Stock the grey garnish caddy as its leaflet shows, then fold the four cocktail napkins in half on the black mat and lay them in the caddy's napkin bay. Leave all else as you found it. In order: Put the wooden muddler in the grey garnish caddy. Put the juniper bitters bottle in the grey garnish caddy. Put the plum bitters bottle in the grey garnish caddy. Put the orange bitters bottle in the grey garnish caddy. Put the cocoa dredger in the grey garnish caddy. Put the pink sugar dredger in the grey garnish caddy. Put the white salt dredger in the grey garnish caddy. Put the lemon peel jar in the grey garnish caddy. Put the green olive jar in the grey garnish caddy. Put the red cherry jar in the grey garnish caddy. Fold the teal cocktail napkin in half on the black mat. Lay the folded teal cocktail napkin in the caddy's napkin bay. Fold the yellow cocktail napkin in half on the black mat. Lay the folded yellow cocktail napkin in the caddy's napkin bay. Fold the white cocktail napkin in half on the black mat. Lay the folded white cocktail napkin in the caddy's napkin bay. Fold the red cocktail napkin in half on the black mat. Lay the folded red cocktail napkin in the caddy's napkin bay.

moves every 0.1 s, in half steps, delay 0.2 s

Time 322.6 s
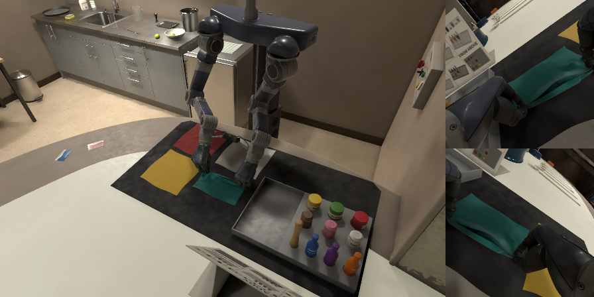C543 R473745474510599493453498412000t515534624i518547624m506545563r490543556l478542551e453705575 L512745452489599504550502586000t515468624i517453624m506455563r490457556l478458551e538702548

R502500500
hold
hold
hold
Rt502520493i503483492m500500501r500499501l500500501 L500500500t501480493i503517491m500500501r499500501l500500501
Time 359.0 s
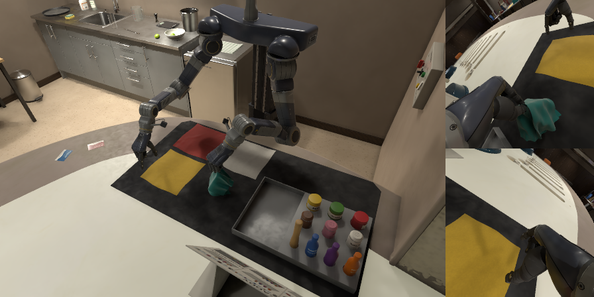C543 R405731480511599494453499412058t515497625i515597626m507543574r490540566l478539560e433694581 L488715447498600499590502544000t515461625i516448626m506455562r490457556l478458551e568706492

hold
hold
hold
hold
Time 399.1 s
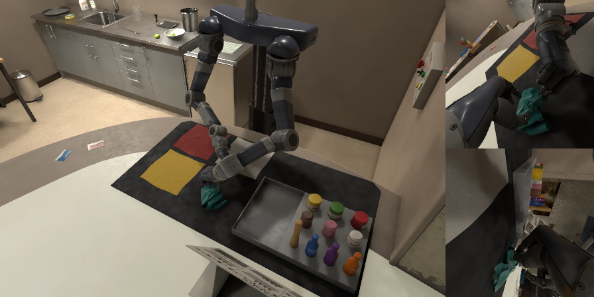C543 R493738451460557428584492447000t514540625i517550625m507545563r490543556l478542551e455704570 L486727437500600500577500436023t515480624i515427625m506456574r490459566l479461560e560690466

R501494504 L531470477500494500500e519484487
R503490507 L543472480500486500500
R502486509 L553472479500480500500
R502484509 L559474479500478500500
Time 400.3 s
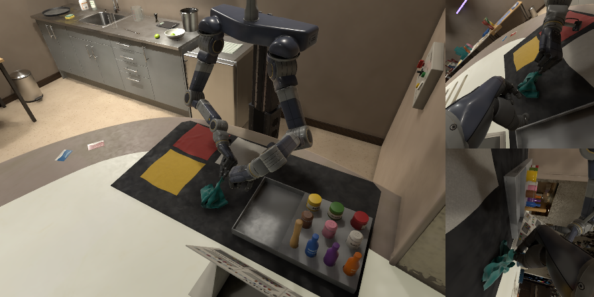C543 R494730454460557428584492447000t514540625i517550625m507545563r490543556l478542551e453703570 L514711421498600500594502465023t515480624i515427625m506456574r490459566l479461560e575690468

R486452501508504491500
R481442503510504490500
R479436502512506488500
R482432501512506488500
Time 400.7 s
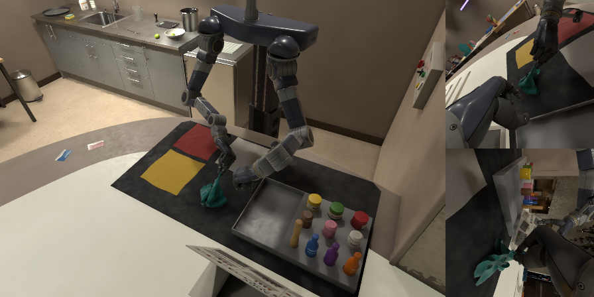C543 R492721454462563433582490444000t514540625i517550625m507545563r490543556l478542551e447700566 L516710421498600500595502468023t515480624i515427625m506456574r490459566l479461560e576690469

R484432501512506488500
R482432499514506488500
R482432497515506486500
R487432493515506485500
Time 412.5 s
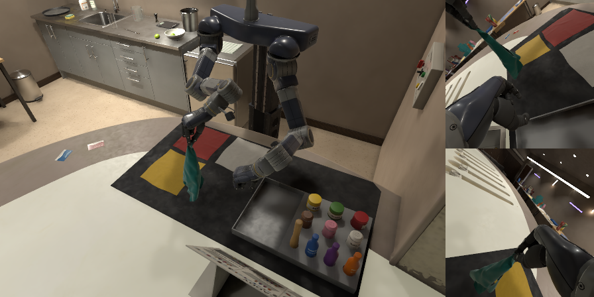C543 R467669440474596491410472466000t513541625i517550625m507545563r490543556l478542551e468657517 L516710421498600500595502467023t515480624i515427625m506456574r490459566l479461560e576690469

hold
hold
hold
hold
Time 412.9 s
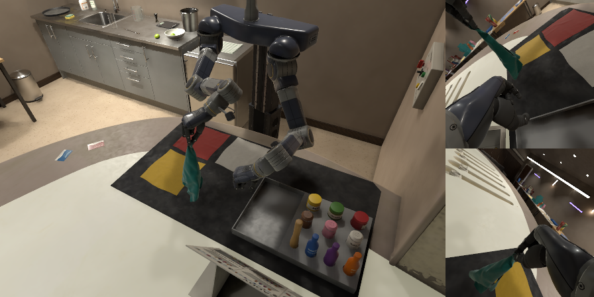C543 R467669440474596491410472466000t513541625i517550625m507545563r490543556l478542551e468657517 L516710421498600500595502467023t515480624i515427625m506456574r490459566l479461560e576690469

hold
hold
hold
hold
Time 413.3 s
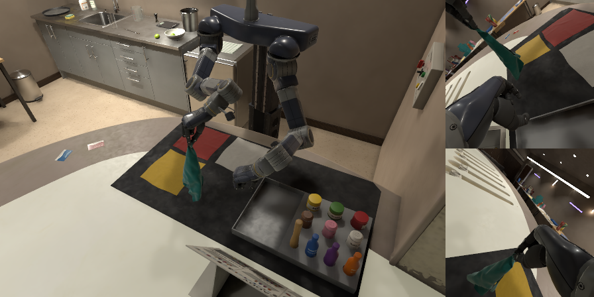C543 R467669440474596491410472466000t513541625i517550625m507545563r490543556l478542551e468657517 L516710421498600500595502467023t515480624i515427625m506456574r490459566l479461560e576690469

hold
hold
hold
hold
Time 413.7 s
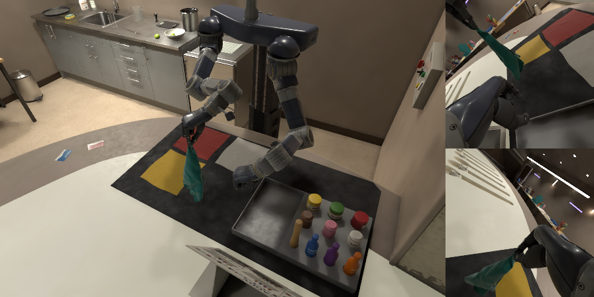C543 R467669440474596491410472466000t513541625i517550625m507545563r490543556l478542551e468657517 L516710421498600500595502467023t515480624i515427625m506456574r490459566l479461560e576690469

hold
hold
L498498512496502501500t500497500i500503500
L494498521489502504500t500496500i500504500
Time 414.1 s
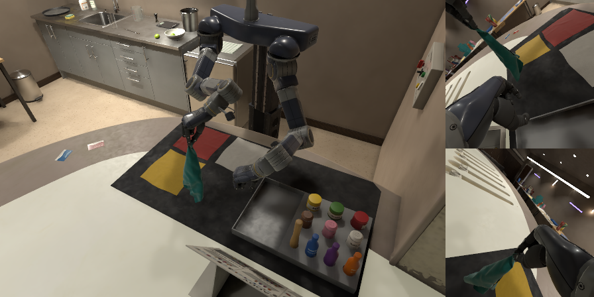C543 R467669440474596491410472466000t513541625i517550625m507545563r490543556l478542551e468657517 L516710421498600500595502467023t515480624i515427625m506456574r490459566l479461560e576690469

L488498532482502507500i500504500e509522530
Re496494499 L484496544478504508500t499500500i500501500
L483494550476504510500t500495499i500506499m500500499r500500499l500500499
L482496554473504511500t500498500i500501500m499500500r500500501l501500500
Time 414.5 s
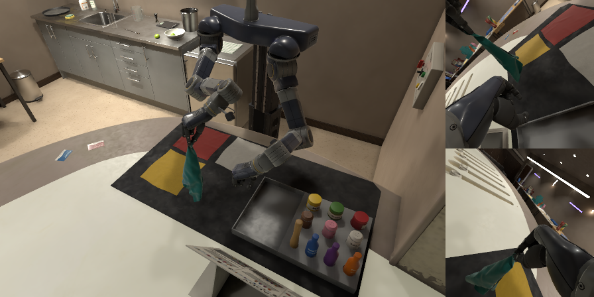C543 R467669440474596491410472466000t513541625i517550625m507545563r490543556l478542551e468657517 L514710424495600493594502466018t515476624i515430625m507456574r490459566l479461560e577693473

L481496556471504513500t500496499i500505499r500501500
L480496553471506513500t501489498i501511497m500500497r500500498l500499498
L480496553473506511500t500499500i500501500m500500501r499500500l499500500
L479498555473506511500t500496499i500504499m500500499r500500499l500500499
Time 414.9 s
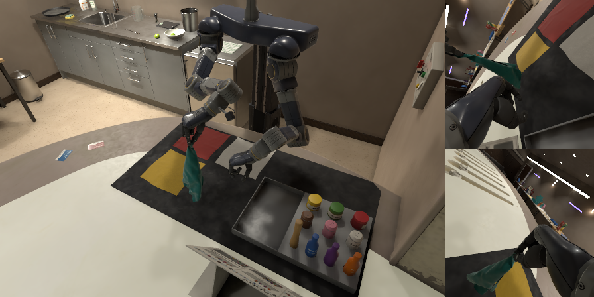C543 R467669440474596491410472466000t513541625i517550625m507545563r490543556l478542551e468656517 L510709435485594471593503462012t515473623i516435624m506456574r490460566l479461559e575704491

L478498553471504513500t499507502i499492502m500500502r500500502l500500501
L477498549471504513500
L473500544473504511500
L470502539476504510500
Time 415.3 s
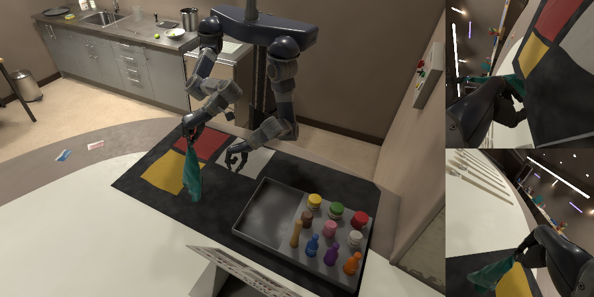C543 R467669440474596491410472466000t513541625i517550625m507545563r490543556l478542551e468656517 L505709444476586454591503459007t515469623i516438624m506457573r490460565l478461559e569709507

L467502533480504507500
L464504528485504505500
L461504523487502506500e466488553
L459506521487502506500e471486547
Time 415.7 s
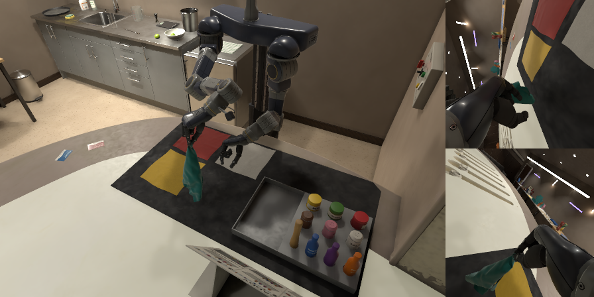C543 R466669440474596491410472466000t513541625i517550625m507545563r490543556l478542551e468656517 L499709452469574441590502456015t515475625i515432625m506456574r490460566l478461559e555710528

L458506519487502506500e482486539
L456506518489502506500e488488532
L456506516489502504500e491488529
L458504517487502504500
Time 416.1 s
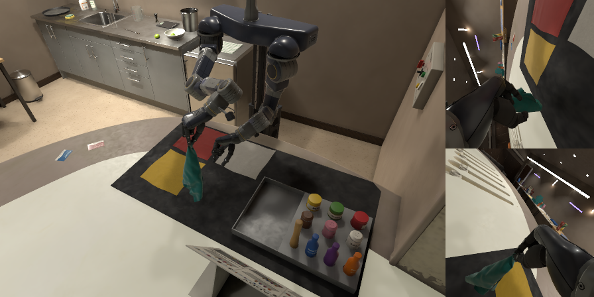C543 R467669440474596491410472466000t513541625i517550625m507545563r490543556l478542551e468656517 L488710456464566434589501454015t515475625i515432625m506456574r490460566l478461559e548707541

L461504515487502506500
L463506513489502506500
L469504513491502504500
L475502512493502503500
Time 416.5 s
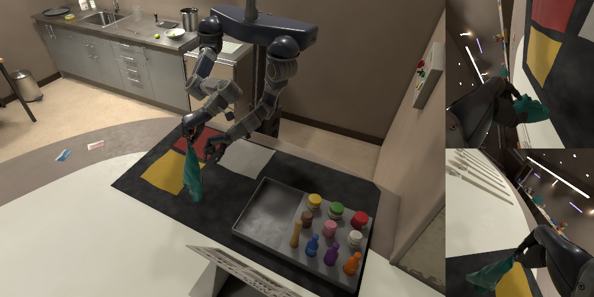C543 R466669440474596491410472466000t513541625i517550625m507545563r490543556l478542551e468656517 L479711458461558429588500452015t515475625i515432625m506456574r490460566l478461559e548704547

L482502509493502503500
L486502508
L493500505498500502500
hold
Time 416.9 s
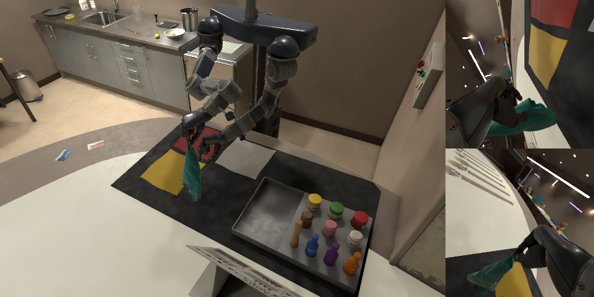C543 R467669440474596491410472466000t513541625i517550625m507545563r490543556l478542551e468656517 L474712460459554426587499451015t515475625i515432625m506456574r490460566l478461559e548704548

hold
L497498504500498500500t501504500i500496500
L491498504500496500500t501507500i500492500e491498504
L485498503502494502500t500507500
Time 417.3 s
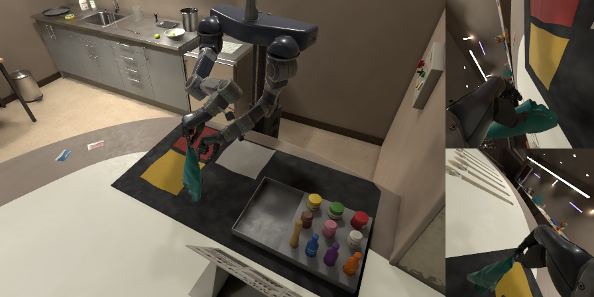C543 R467669440474596491410472466000t513541625i517550625m507545563r490543556l478542551e468656517 L473712460459553426587500452016t515475625i515432625m506456574r490460566l478461559e548704548

L482496501502490502500
L479496502500488502500
L477494502500488502500
L475494501502488502500
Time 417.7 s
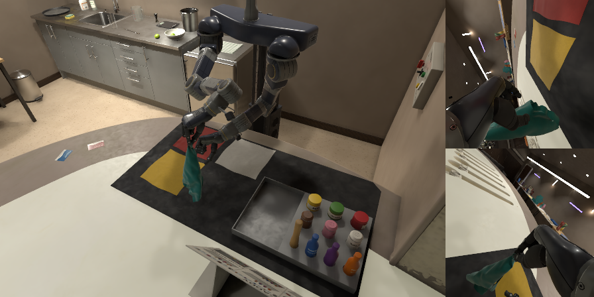C543 R466669440474596491410472466000t513541625i517550625m507545563r490543556l478542551e468656517 L470711460463553424590501457027t515482625i515424625m506456574r490460566l478461559e546702550

L478496500502488502500
L482500497500492502500
L487506492
L492508486
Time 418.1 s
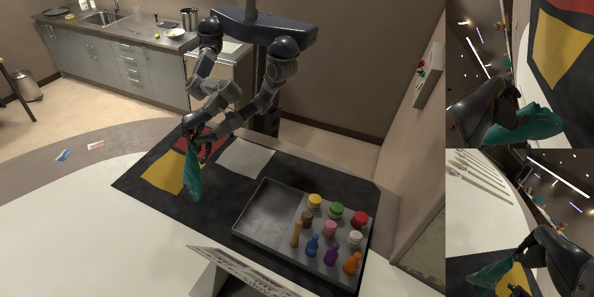C543 R466669440474596491410472466000t513541625i517550625m507545563r490543556l478542551e468656517 L465711459469554422594503465027t515482625i515424625m506456574r490460566l478461559e541701552

L494510487
L496510487
L494510487e493504484
L494508487
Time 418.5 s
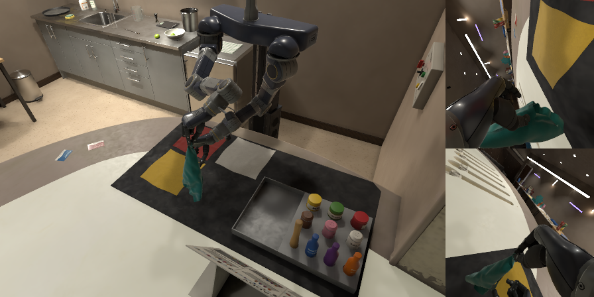C543 R466669440474596491410472466000t513541625i517550625m507545563r490543556l478542551e468656517 L463712456470553421594503466027t515482625i515424625m506456574r490460566l478461559e541702549

L496508489
L498506491
L497504495
L498504498
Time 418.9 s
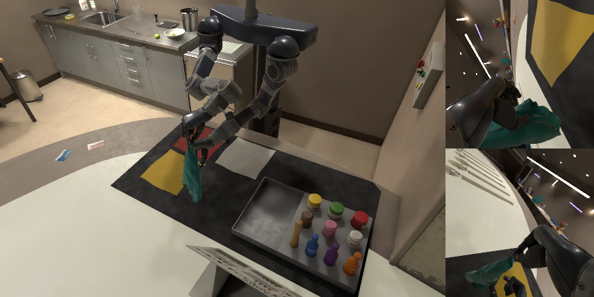C543 R466669440474596491410472466000t513541625i517550625m507545563r490543556l478542551e468656517 L462715452469553421594503465027t515482625i515424625m506456574r490460566l478461559e540703545

L498502498
hold
hold
hold
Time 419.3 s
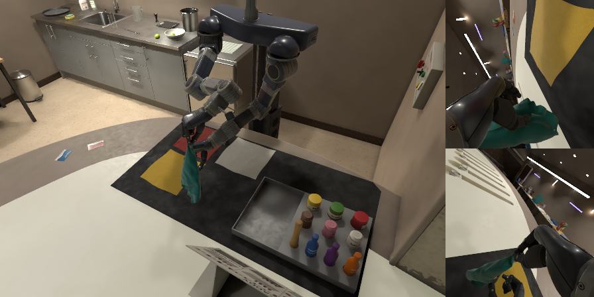C543 R467669440474596491410472466000t513541625i517550625m507545563r490543556l478542551e468656517 L461716451469553421594503465027t515482625i515424625m506456574r490460566l478461559e540704544

hold
hold
hold
hold
L504494511t500503500i500497500
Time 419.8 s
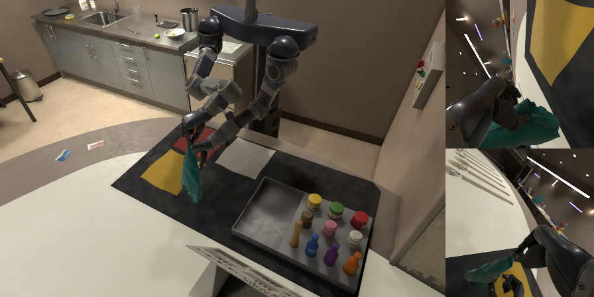C543 R467669440474596491410472466000t513541625i517550625m507545563r490543556l478542551e468656517 L461716451469553421594503465027t515482625i515424625m506456574r490460566l478461559e540704544

L508486522t500512500i500488500
L512478535t500520500i500481500
L517474540t501521500i500480500
R499498504500494500500 L529470538t500519498i500485499e505484540
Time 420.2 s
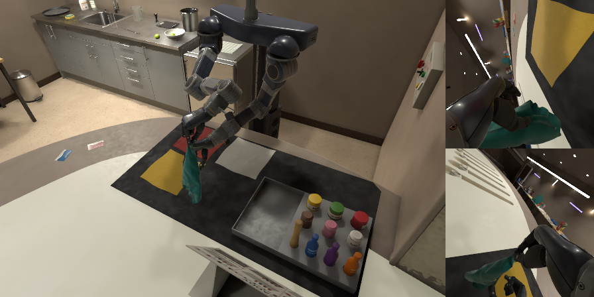C543 R466669440474596491410472466000t513541625i517550625m507545563r490543556l478542551e468656517 L462714454469553421594503465039t515490625i515416626m506456574r490460566l478461559e541703545

R499500504502488502500 L542470528504498501500i500490498e504484533
R496500501503480505500 L552478506514496499500e495496505
R496500499505474507500 L561486481523494496500e485510473
R494502499505470507500 L570490462525492497500e483522448
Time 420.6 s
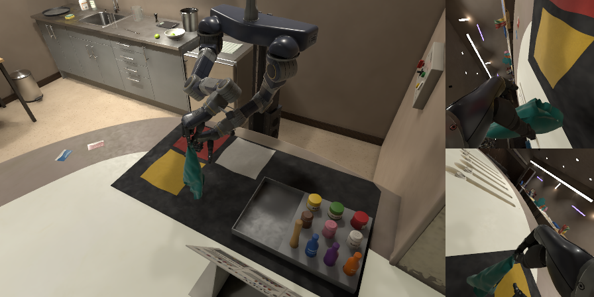C543 R466669440473596490414471458000t513541625i517550625m507545563r490543556l478542551e465658518 L471708460470557423594505467071t515512623i515395624m506456574r490460566l478461559e542700553

R494500499505468507500 L575490457525492499500e495528432
R496500501505468507500 L577490458525494499500e529540410
R497498504505468507500 L574490461523494498500e572544389
R498498502505470507500 L569494466521494498500e607534386
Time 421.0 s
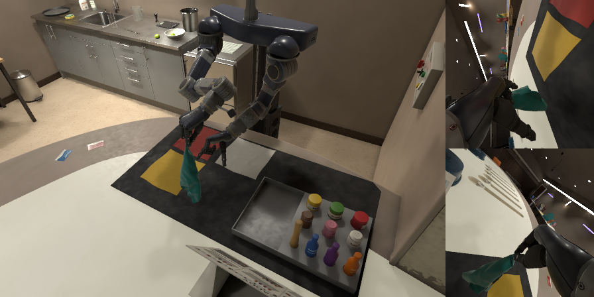C543 R465670439471595487428469438000t512541625i517550625m507545563r490543556l478542551e458661521 L487706451475571434596509473072t515512623i515394624m506456574r490460566l478461559e543706539

R498500502505474505500 L562496473519496497500e626516393
R496500501505474505500 L558496470519496497500e612498403
R493500503505470507500 L564496461523494496500e595486408
R493500503505466507500 L562490453525492499500e582476408
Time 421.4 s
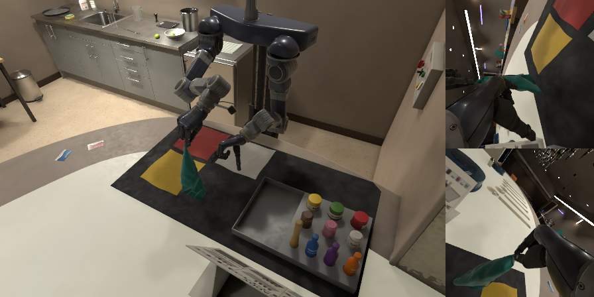C543 R464670438469594484444469423000t512541625i517550625m507545563r490543556l478542551e452664525 L501706444479581445597510478072t515512623i515394624m506456574r490460566l478461559e566710517

R491500502505466507500 L561494446527492497500
R492498500505466507500 L555496443527492497500
R494498501505466507500 L548496440527492497500
R493500503505468507500 L542498439529492497500
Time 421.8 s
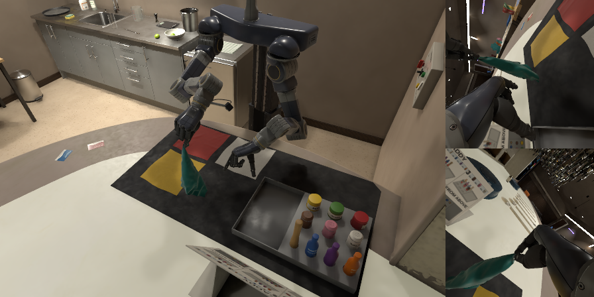C543 R463670438468593481465470411000t512541625i517549625m507545563r490543556l478542551e448666528 L513705434483590459598511485072t515512623i515394624m506456574r490460566l478461559e579706502

R493500503507468507500 L540498436529492497500
R493500503507466507500 L538500438527492497500
R493498503505466507500 L535500442525492499500e517454440
R493500503505466507500 L532498449523494498500
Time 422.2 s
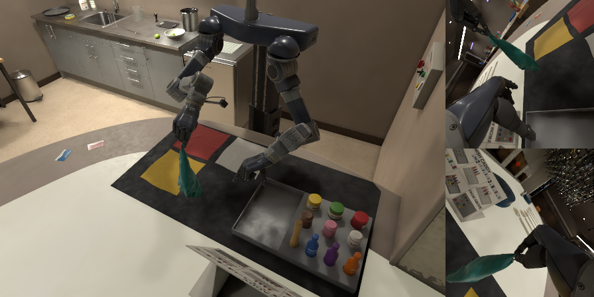C543 R461670437468592477490473404000t511541624i517549625m507545563r490543556l478542551e442667532 L523705420487597479599512493072t515512623i515394624m506456574r490460566l478461559e587697485

R493498503505466507500 L528498458519494497500
R493498503505466507500e477490512 L522500468514494499500
R491498502505466507500 L517500475511496498500
R492500500507466505500 L511498484506498499500
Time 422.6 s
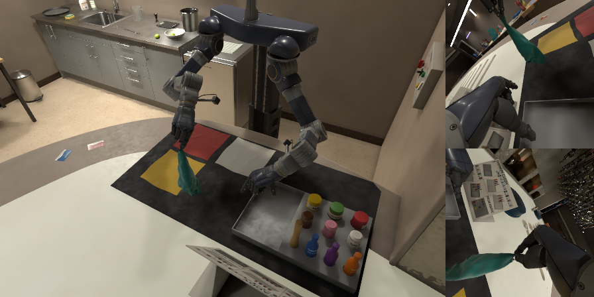C543 R460670437469591473516477404000t511541624i517549625m507545563r490543556l478542551e438667535 L529705410489599495599511500072t515512623i515394624m506456574r490460566l478461559e590688474

R494500501507466505500 L505498495
R493498503505466507500 L502498502500500500500
R493500503505466507500t507524491 L501498504
R493500503505466507500
